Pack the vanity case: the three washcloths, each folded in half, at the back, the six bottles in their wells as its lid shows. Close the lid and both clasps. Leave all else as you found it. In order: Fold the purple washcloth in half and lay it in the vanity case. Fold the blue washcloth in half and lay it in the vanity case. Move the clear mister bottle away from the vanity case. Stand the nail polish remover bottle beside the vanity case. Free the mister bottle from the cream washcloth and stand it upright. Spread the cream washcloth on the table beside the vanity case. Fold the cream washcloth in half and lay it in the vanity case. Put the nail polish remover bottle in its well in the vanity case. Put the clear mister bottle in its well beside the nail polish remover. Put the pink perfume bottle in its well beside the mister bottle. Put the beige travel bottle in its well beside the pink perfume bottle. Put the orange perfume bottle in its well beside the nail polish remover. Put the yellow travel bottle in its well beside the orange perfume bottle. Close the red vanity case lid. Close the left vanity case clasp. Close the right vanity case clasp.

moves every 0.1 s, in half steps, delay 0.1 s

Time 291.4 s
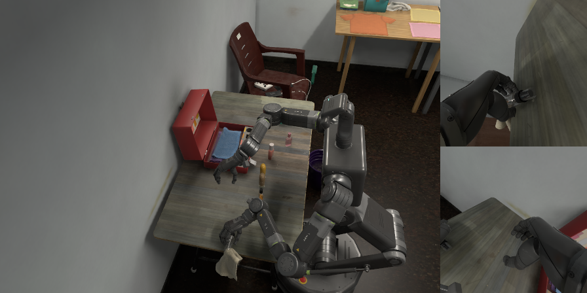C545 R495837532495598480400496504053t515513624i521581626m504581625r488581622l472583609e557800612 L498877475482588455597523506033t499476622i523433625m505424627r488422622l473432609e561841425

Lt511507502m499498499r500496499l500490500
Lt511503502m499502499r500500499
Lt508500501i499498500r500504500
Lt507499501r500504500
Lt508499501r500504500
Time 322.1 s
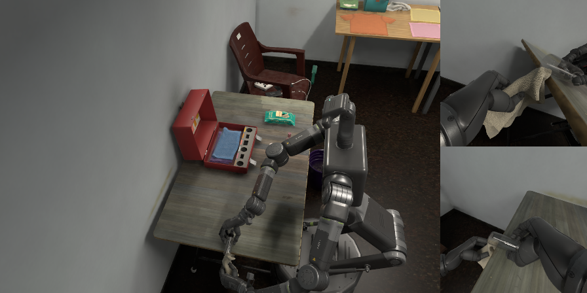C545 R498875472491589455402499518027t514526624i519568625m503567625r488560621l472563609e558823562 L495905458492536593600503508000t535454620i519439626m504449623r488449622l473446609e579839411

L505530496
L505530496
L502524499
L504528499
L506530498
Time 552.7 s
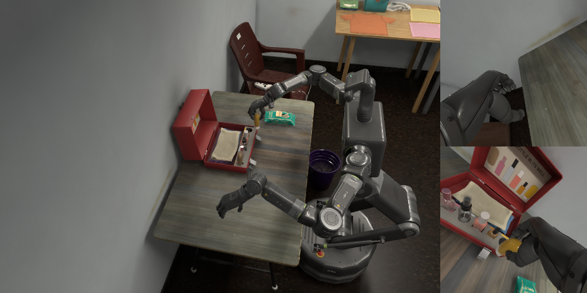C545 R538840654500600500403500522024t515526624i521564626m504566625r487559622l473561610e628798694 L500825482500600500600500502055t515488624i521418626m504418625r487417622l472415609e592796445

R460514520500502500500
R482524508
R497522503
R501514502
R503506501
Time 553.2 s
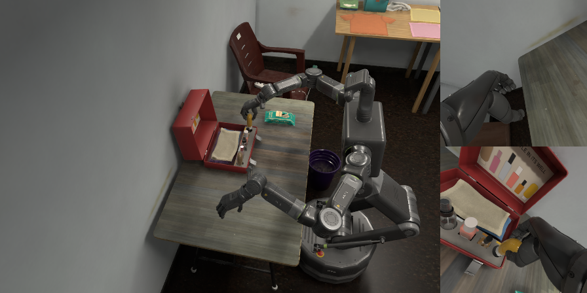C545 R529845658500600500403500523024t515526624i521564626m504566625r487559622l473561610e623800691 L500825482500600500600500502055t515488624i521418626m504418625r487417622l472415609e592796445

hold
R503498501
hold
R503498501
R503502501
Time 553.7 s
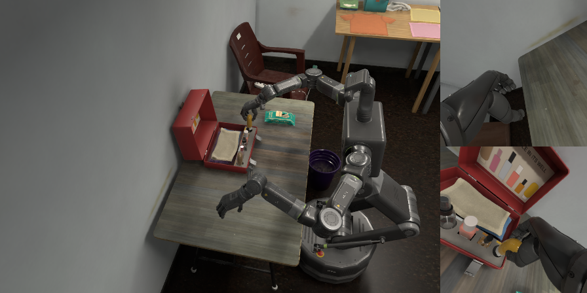C545 R529846658500600500403500523024t515526624i521564626m504566625r487559622l473561610e623801691 L500825482500600500600500502055t515488624i521418626m504418625r487417622l472415609e592796445

R502506499
R500510500501502502500t501513497
R500508500e497498499
R503508501
R503506501500500500500
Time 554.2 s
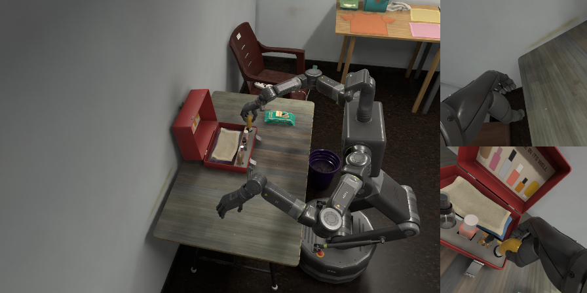C545 R529849658500600500403500524024t515526624i521564626m504566625r487559622l473561610e623801691 L500825482500600500600500502055t515488624i521418626m504418625r487417622l472415609e592796445

R503508501
R501508502
R503508501
R503508501
R502508499
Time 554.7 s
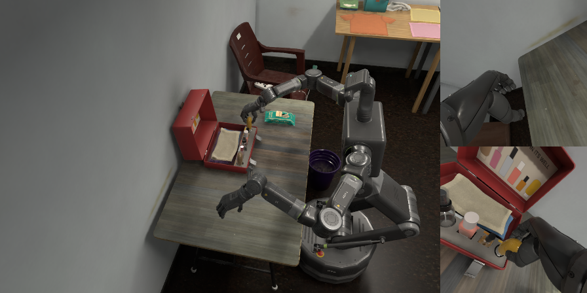C545 R529851658500600500403500524024t515526624i521564626m504566625r487559622l473561610e623802691 L500825482500600500600500502055t515488624i521418626m504418625r487417622l472415609e592796445

R503508501
R503508501
R501506502
R503506501
R502508499
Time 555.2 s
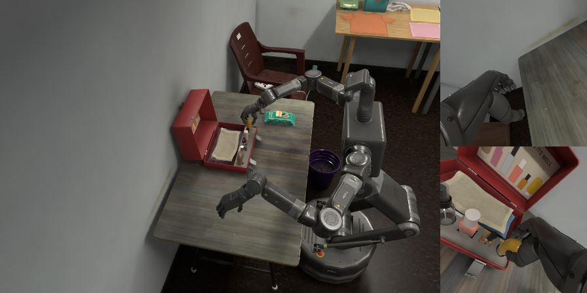C545 R529854658500600500403500524024t515526624i521564626m504566625r487559622l473561610e623803691 L500825482500600500600500502055t515488624i521418626m504418625r487417622l472415609e592796445

R502508499
R503506501
R503498501
hold
hold
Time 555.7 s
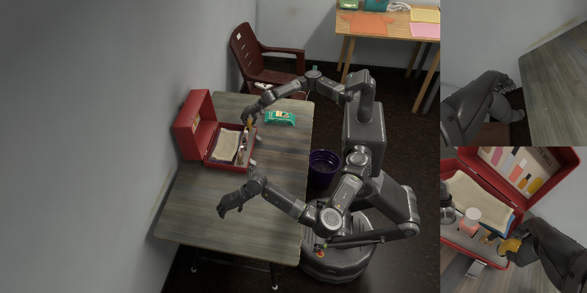C545 R529855658500600500403500524024t515526624i521564625m504566625r487559622l473561610e623803691 L500825482500600500600500502055t515488624i521418626m504418625r487417622l472415609e592796445

R503498501t502513497
hold
hold
Rt501507499i500495499m500498499
Rt499500500i500499500m500501500
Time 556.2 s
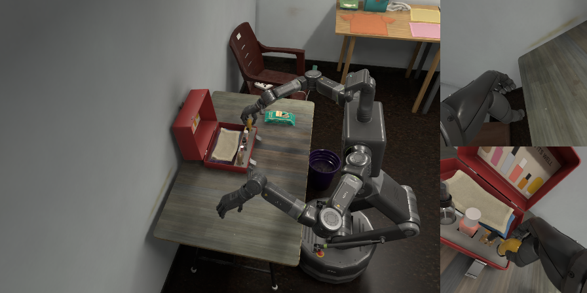C545 R529855658500600500403500524024t515526624i521564625m504565625r487559622l473561610e623803691 L500825482500600500600500502055t515488624i521418626m504418625r487417622l472415609e592796445

Rt500499500i500501500r500501500l500501500
Rt500499500i500502500m500502500r500502500l500502500
Rt500498500i500502500m500502500r500503500l500503500
Rt500498500i500503500m500503500r500504500l500504500
Rt500492500i500510500m500509500r500510500l500510500
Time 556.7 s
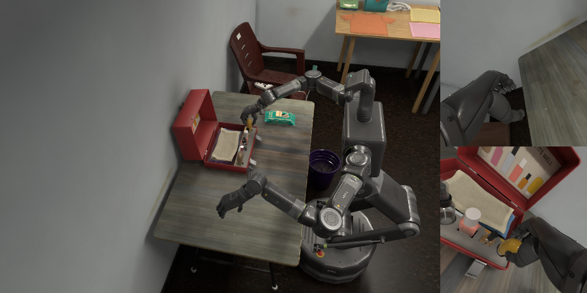C545 R529855658500600500403500524029t515523624i521567626m504568625r487562622l473563610e623803691 L500825482500600500600500502055t515488624i521418626m504418625r487417622l472415609e592796445

Rt500488500i500515500m500513500r500516500l499516501
Rt500491500l500516500
Rr500511500l500511499
hold
hold
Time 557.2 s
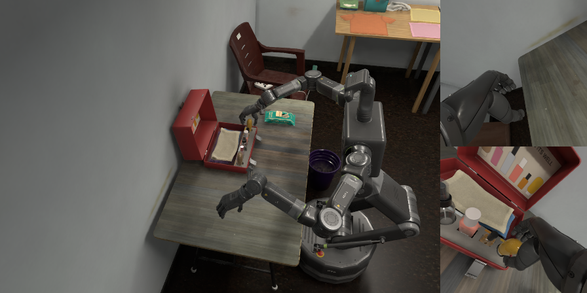C545 R529855658500600500403500524054t515512624i521582626m504581625r487579622l473582610e623803691 L500825482500600500600500502055t515488624i521418626m504418625r487417622l472415609e592796445

hold
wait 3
R503488501
R503468501
R503452501
R502448499
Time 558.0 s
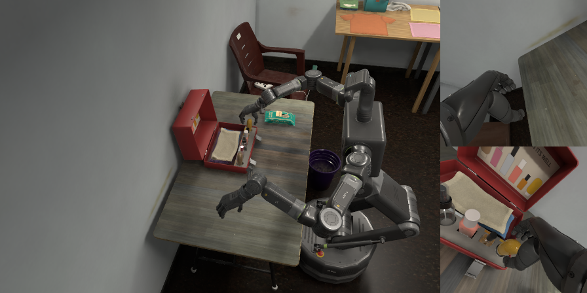C545 R529852658500600500403500524055t515511624i521582626m504581625r487582622l472584609e623803691 L500825482500600500600500502055t515488624i521418626m504418625r487417622l472415609e592796445

R502450499
R500448500
R503460501
R503478501
R503494501
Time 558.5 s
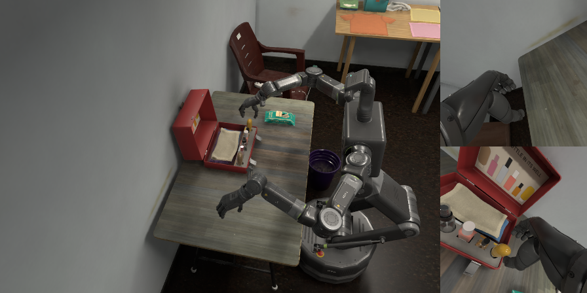C545 R529839658500600500403500524055t515511624i521582626m504582625r487582622l472584609e622798691 L500825482500600500600500502055t515488624i521418626m504418625r487417622l472415609e592796445

hold
hold
B501496500
B502484500
B504468499
B506456499
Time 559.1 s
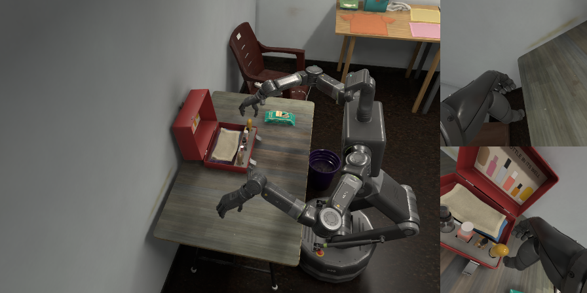C545 R529838660500600501403500524055t515511624i521582626m504582625r487582622l472584609e623798694 L500826483500600501600500502055t515488624i521418626m504418625r487417622l472415609e592796448

B507452499
B507455499
B505467500
B502483500
hold
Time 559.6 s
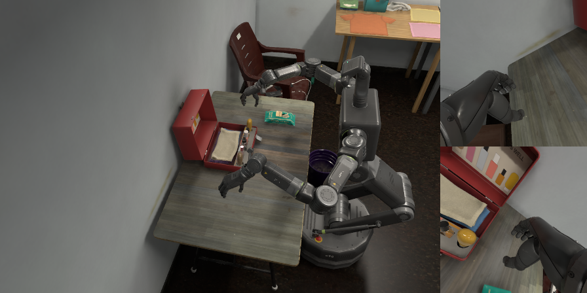C545 R532840686500600500403500525055t515511624i521582626m504582625r487582622l472584609e625798717 L502824510500600499600500502055t515488624i521418626m504418625r487417622l472415609e594796470

hold
hold
hold
hold
hold
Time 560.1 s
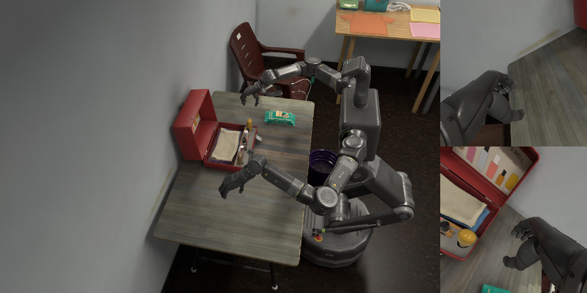C545 R532839685500600500403500524055t515511624i521582626m504582625r487582622l472584609e625798718 L502825508500600500600500502055t515488624i521418626m504418625r487417622l472415609e594796471

hold
hold
Rt501501500i500501500
Rt522512501i501514499m500507501r500502500
Rt546535491i502530494m500523503r500512500l498505499
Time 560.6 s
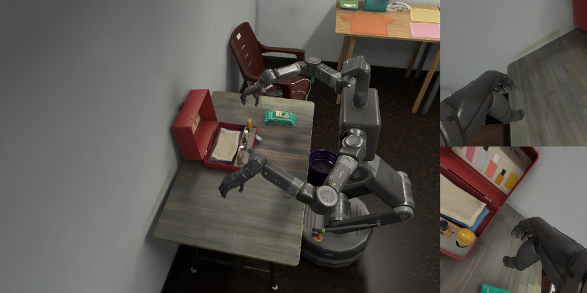C545 R532839685500600500403500524055t517512624i521583626m504582625r487582622l472584609e625798718 L503825509500600500600500502055t515488624i521418626m504418625r487417622l472415609e594796471

Rt551556474i505548480m500554490r498531497l495514496
Rt528568458i505542476m500557480r496549484l490529485
Rt494560458i503527480m500541477r496541481l491528482
Rt482536475i501512489l494522482
Rt490512491i501505495m500507493r499510491l497510489
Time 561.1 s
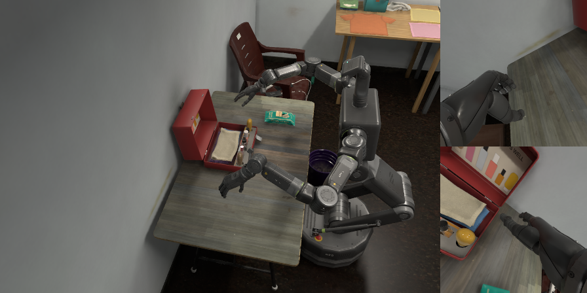C545 R532839685500600500403500524034t566596579i526640600m504649607r483635606l462616593e625798718 L503825509500600500600500502055t515488624i521418626m504418625r487417622l472415609e594796471

Rt493504499r500506494
Ri500501499r500505496l499500500 Lt501499500i500498500
Rr500503498l500499501 Lt521489500i501486499m500493501r500498500
Rt499501499r500502498l500502497 Lt546466491i503464491m500473501r499486500l498495498
Rt501500499l500501499 Lt551444474i504455483m500449491r498463494l495485495
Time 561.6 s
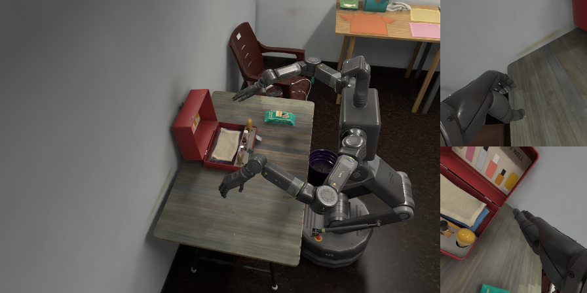C545 R532839685500600500403500524030t556603575i527643597m504654602r483644598l460621588e625798718 L503825509500600500600500502056t521486625i521414626m504416626r487417622l472415609e594796471

Rl500502497 Lt528432458i504458476m500447482r496449481l490471485
Rt500500499 Lt496441458i503479485m500464481r497458478l491472482
Rt499500500l500501498 Li501491492m500484488r498482488l494481485
Rl499502498 Lt488485490i501494494m500491491r499491492
Lt494495498m500494494r499495495l499497496
